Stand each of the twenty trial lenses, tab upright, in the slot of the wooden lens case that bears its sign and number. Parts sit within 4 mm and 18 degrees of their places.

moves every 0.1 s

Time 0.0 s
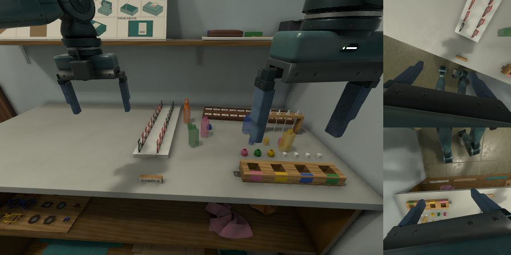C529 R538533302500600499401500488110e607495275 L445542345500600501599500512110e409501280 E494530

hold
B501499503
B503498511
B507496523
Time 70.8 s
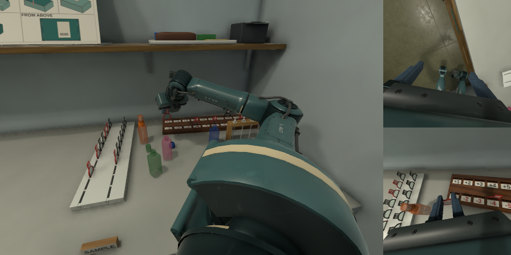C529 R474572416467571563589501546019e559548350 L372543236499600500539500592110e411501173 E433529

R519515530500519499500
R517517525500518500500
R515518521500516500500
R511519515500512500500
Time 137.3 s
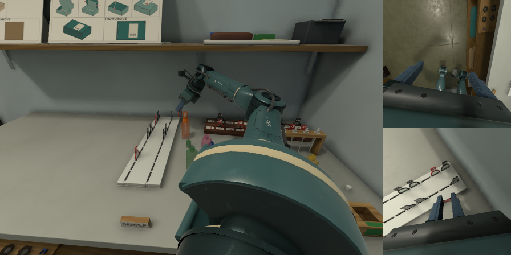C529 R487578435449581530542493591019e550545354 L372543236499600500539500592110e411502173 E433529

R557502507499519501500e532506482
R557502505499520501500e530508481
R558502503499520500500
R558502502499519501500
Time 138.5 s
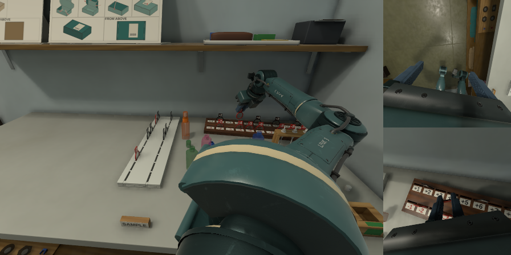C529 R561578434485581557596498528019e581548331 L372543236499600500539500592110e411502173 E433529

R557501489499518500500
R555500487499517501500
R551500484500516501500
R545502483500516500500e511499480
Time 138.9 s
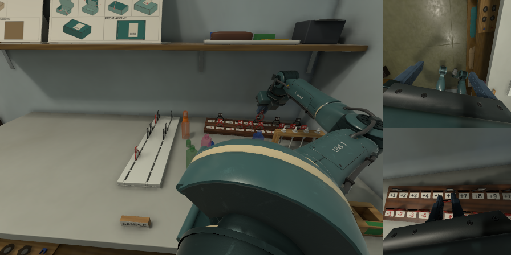C529 R584578428499581558600499503019e586546323 L372542236499600500539500592110e411501173 E433529

R534505481499514500500e510501481
R523508481499512501500e509503482 Le501497500
R510511482499509501500e508503482
R501512485499507500500e506502485
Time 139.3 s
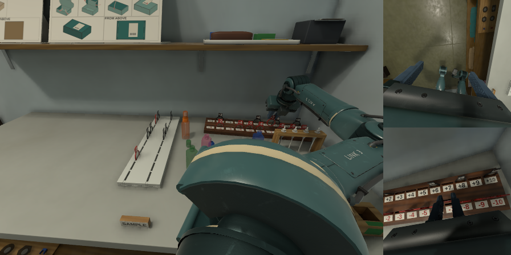C529 R592581421508582557599500487019e590547315 L372542236499600500539500592110e411500174 E433529

R498510491
R499505497
hold
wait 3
R500501501
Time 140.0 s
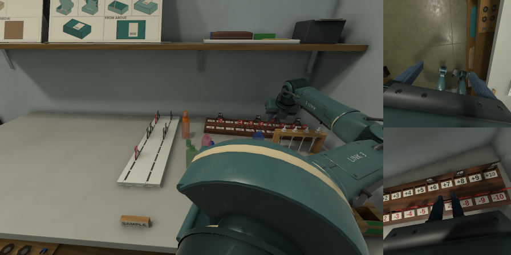C529 R592583419509582557599500485019e591548313 L372542236499600500539500592110e411501173 E433529

R501502501
R501504501
R501505501
R500506500
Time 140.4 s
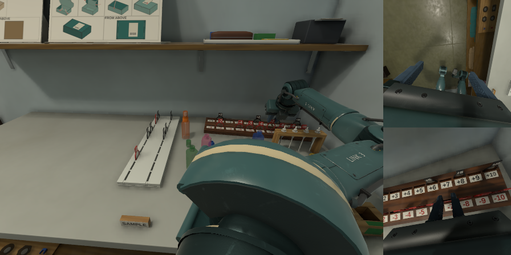C529 R592584420509582557599500485019e591548313 L372542236499600500539500592110e411501173 E433529

R500505500500501500500
R500505500
R500505500
R500505500
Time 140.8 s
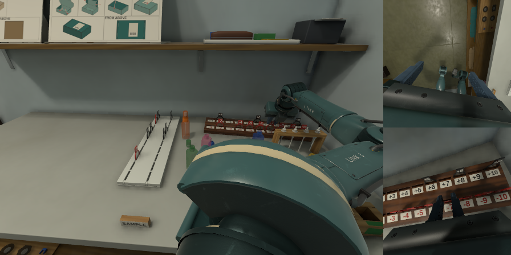C529 R592586420509582557599500484019e591549313 L372542236499600500539500592110e411501173 E433529

R500505500
hold
hold
hold
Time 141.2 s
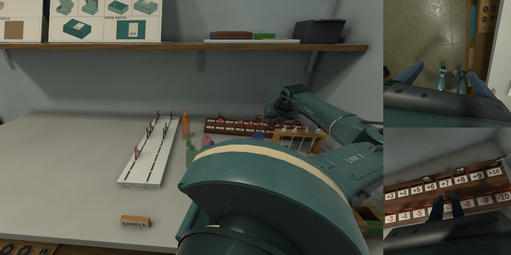C529 R592588420509582557599500484019e591549313 L372542236499600500539500592110e411501173 E433529

R500500500500500500510
R500500500500500500509
hold
hold
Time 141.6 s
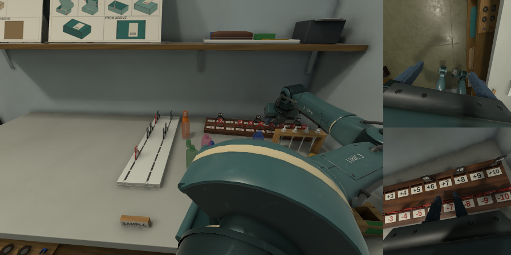C529 R592588420509582557599500484028e591549313 L372542236499600500539500592110e411501173 E433529

hold
hold
hold
hold
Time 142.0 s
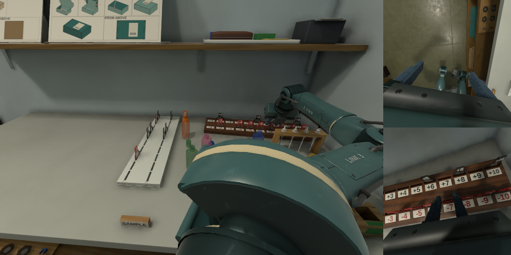C529 R592588420509582557599500484028e591549313 L372542236499600500539500592110e411501173 E433529

hold
hold
hold
hold
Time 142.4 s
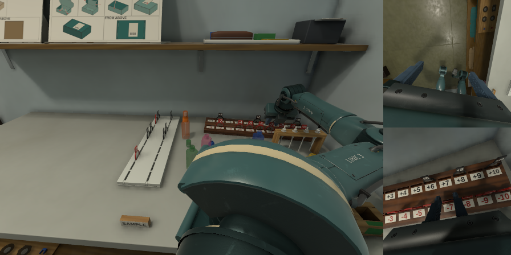C529 R592588420509582557599500484028e591549313 L372542236499600500539500592110e411501173 E433529

hold
hold
R500489500500500500504
R499478500500499500509
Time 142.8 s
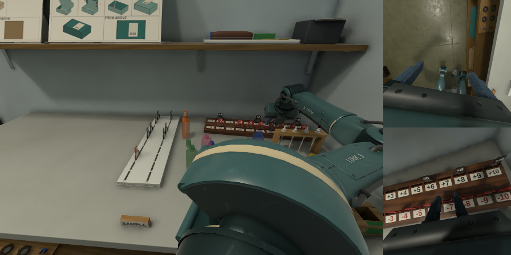C529 R592588420509582557599500484029e591549313 L372542236499600500539500592110e411501173 E433529

R492475501502494499500
R483478503503489498500e500497501
R474481505503485497500e499501502
R466484507504483496500
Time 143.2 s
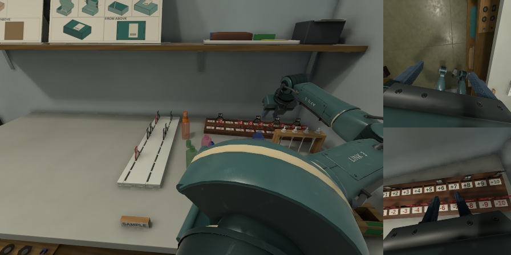C529 R586577421503580560600497498037e591547314 L372542236499600500539500592110e411501173 E433529

R459488508504482496500
R455490509504481496500
R451492510505481497500e495502511
R448495511505481497500e493505514
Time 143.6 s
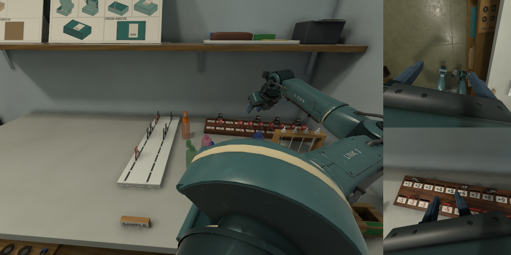C529 R567573424491576564597491524037e589547317 L372543236499600500539500592110e411501173 E433529

R446496511504481496500e491503517
R445498512504481496500e489500520
R443499512504481496500e487503521
R443500513505481496500
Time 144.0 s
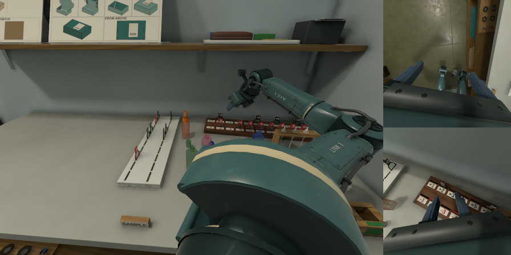C529 R547572428479574564587485546037e584548325 L372542236499600500539500592110e411501173 E433529

R443501514505481496500
R445503514504482496500
R444503514504482497500e476502528
R445503515504481497500
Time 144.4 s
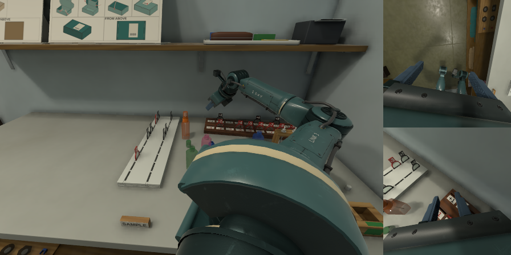C529 R520574435464571560568476569037e576548337 L372542236499600500539500592110e411501173 E433529

R445503515504481497500
R447504515505481496500
R450504514505481496500
R453505514505482496500
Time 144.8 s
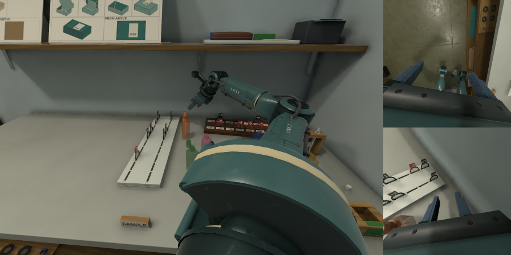C529 R497575441452570553545468584037e562546348 L372542236499600500539500592110e411501173 E433529

R456505513505482496500
R459506512504481496500
R464507510504482497500
R469507509504484497500
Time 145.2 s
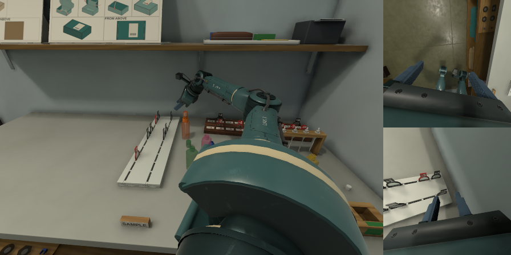C529 R481578445444570544522462590037e547545356 L372542236499600500539500592110e411501173 E433529

R476506508504488497500
R482505506502492498500
R490505503501496499500
R497504501
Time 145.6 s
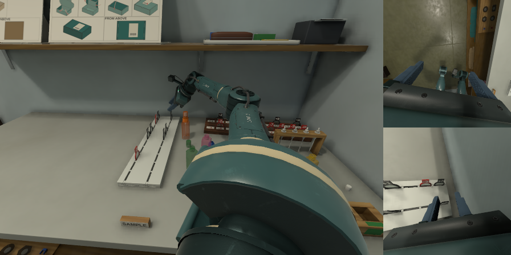C529 R471581448440571537506458591037e536544359 L372542236499600500539500592110e411501173 E433529

hold
hold
R500500500
hold
R500502500
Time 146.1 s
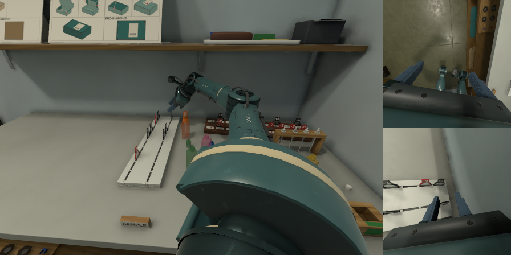C529 R471581448440571537506458590037e536544359 L372542236499600500539500592110e411501173 E433529

R500513500
R500523501500499500497
R500522501
R499514499500500500491
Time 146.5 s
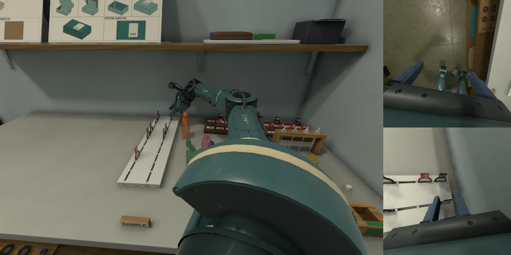C529 R471589448439571537506458590030e535546359 L372542236499600500539500592110e411501173 E433529

R499506494
R500503490
R500502492
hold
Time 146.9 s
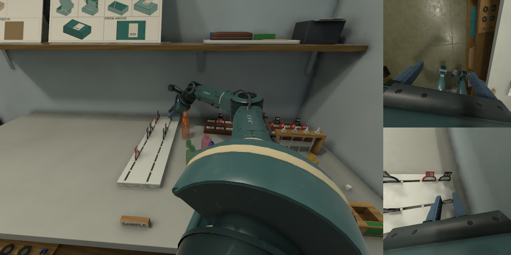C529 R471590445439570537506458590026e539546358 L372542236499600500539500592110e411501173 E433529

hold
R500500501500500500490
hold
R500500500
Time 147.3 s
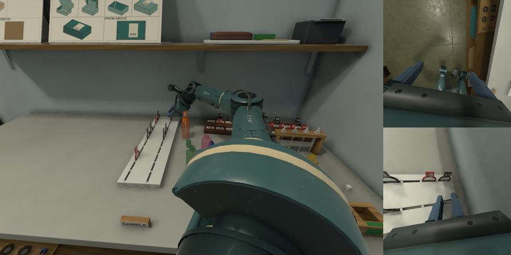C529 R471590445439570537506458590020e539546358 L372542236499600500539500592110e411501173 E433529

hold
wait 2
R500497500
R500492500
R500484500
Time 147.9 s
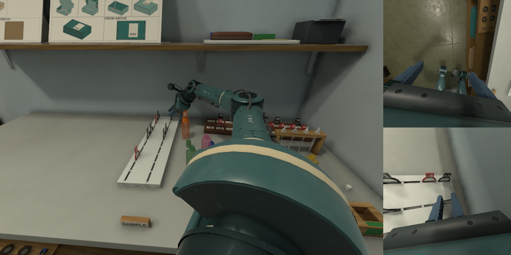C529 R471589445440571537506458590019e539545358 L372542236499600500539500592110e411501173 E433529

R501480500
R506480499499503501500
R511483498499507502500
R517485497498511503500
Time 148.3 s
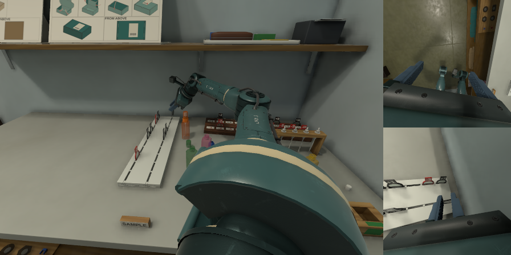C529 R474580445441570540513459590019e542545357 L372542236499600500539500592110e411501173 E433529

R522487497497513503500
R527489497497515504500
R530491496497516504500e527504488
R533493495496517504500e527506486 Le500502501
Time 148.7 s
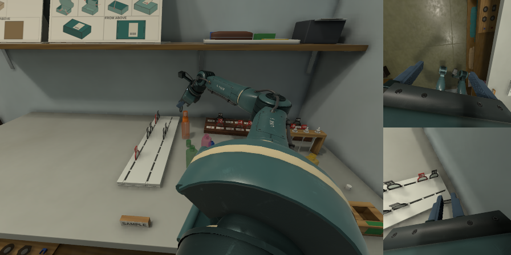C529 R486575443447569550535464587019e553544353 L372542236499600500539500592110e411501173 E433529

R535494495496518504500e524505485
R538495495496519504500e525504484
R540496495496519504500
R541497495496519505500
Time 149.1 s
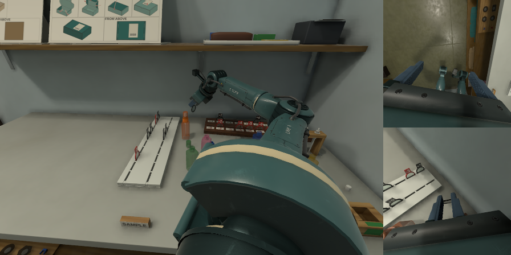C529 R502573441458569559559471575019e564547347 L372543236499600500539500592110e411501173 E433529

R541498495496519505500
R542498495496519504500
R543499495496519504500
R544500495496519504500e516503484
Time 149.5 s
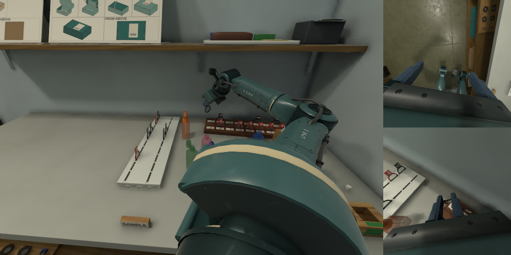C529 R518572440469570565577478560019e573547340 L372543236499600500539500592110e411501173 E433529

R544502496496518505500
R543502497496518505500
R543503498497519504500
R542504499496519504500e508500490
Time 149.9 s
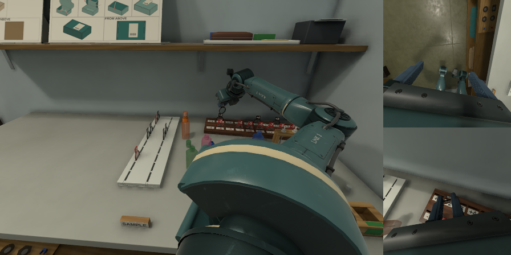C529 R536573438483571568592487537019e578547334 L372542236499600500539500592110e411501173 E433529

R542505500496519504500e505502494
R540506501496518504500
R539507502497517503500
R537507502497517503500
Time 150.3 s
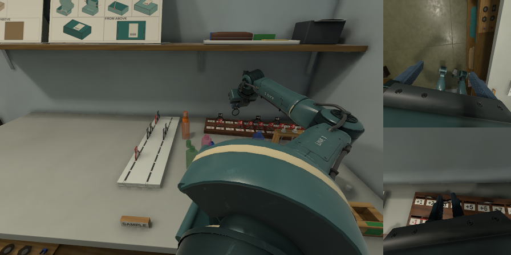C529 R556575439498574567599494509019e580547332 L372542236499600500539500592110e411501173 E433529

R535509502497516504500
R531511502497514503500
R527512502497512503500e498504502
R522512502498510502500
